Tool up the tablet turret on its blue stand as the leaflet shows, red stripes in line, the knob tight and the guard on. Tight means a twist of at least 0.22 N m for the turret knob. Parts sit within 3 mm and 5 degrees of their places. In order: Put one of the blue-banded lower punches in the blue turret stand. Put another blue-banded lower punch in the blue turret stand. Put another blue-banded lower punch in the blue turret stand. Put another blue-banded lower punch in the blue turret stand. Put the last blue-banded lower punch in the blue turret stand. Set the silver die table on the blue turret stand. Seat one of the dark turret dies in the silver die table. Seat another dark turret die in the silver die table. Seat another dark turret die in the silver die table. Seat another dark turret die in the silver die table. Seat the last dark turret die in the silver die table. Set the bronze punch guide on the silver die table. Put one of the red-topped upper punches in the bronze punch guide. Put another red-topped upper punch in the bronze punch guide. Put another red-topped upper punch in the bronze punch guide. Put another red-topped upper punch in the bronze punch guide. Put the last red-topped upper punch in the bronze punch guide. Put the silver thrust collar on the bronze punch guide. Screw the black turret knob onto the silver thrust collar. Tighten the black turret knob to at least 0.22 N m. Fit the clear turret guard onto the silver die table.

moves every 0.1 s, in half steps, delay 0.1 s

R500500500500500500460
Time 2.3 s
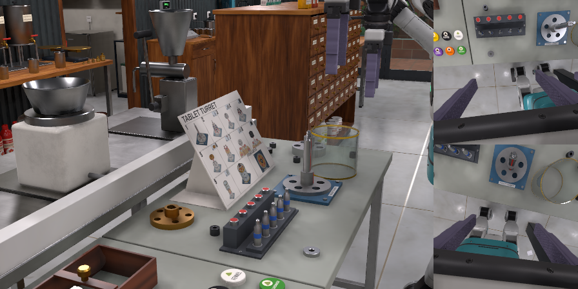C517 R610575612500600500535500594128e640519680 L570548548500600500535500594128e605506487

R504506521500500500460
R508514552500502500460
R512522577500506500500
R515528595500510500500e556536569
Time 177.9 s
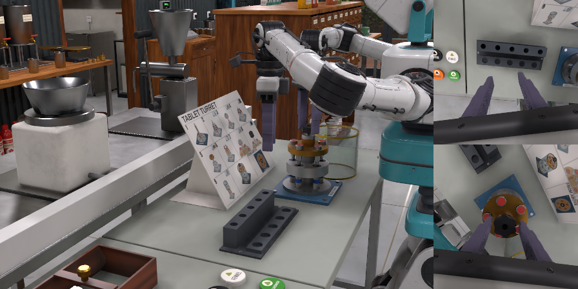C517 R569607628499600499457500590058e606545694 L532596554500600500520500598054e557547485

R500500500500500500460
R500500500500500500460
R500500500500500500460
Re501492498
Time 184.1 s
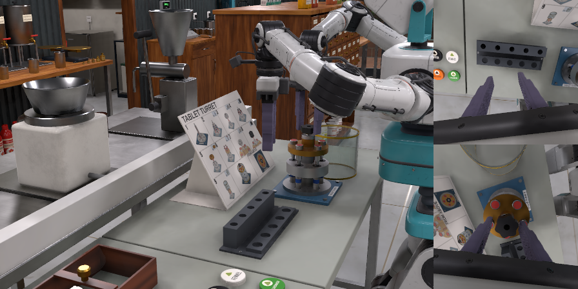C517 R569607628499600500570500428058e612526689 L532596554500600500520500598054e557548485

R500500500500392500500
R499500502500392500500
R500500500501392498500e492522505
R500500500502392501500
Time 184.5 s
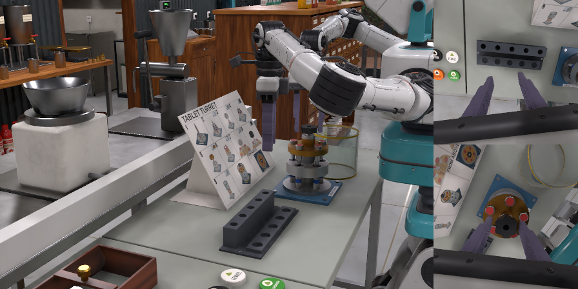C517 R569607628499600499600501503058e610533692 L532596554500600500520500598054e557547485

R501500498502390501500
R500500500500390500500
R500502500500392500500e493520503
R499500502502392501500
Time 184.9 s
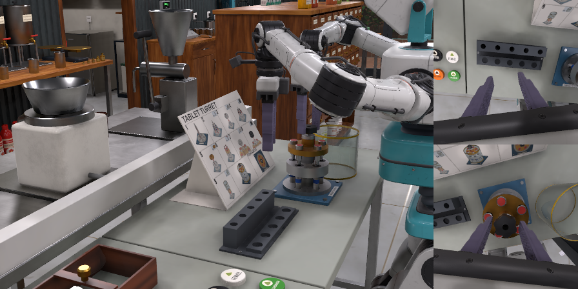C517 R569607628500600499566501575058e608538693 L532596554500600500520500598054e557548485

R500500500502390501500
R501500498501390498500
R500500500501392498500e495516501
R500500500500402500500
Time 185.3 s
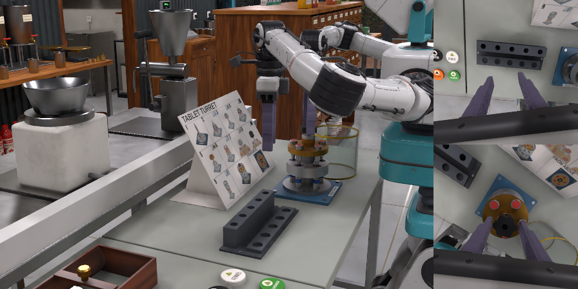C517 R569607628500600500489500599058e607543693 L532596554500600500520500598054e557548485

R500500500502442501500
hold
R500500500500498500500
hold
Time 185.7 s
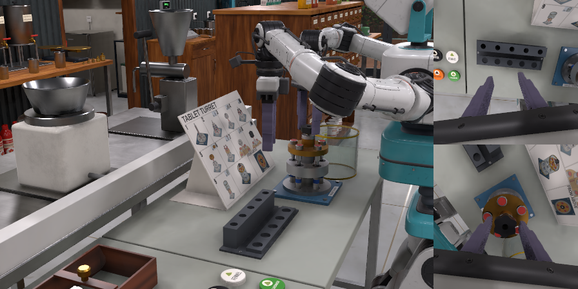C517 R569607628500600500454500589058e606544693 L532596554500600500520500598054e557547485

hold
R500500500500500500460
R500500500500500500460
R500500500500500500460
hold
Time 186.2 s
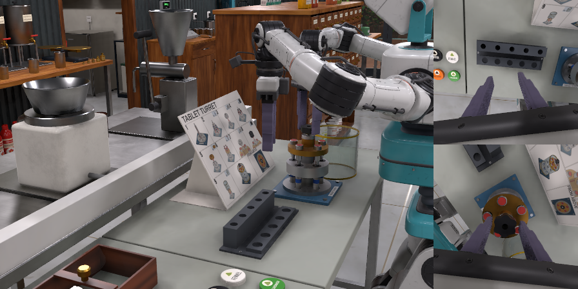C517 R569607628500600500454500589057e606545694 L532596554500600500520500598054e557547485

R498500503500500500490
R498500503502500501490
R498500503502512501490
R498500503500552500500
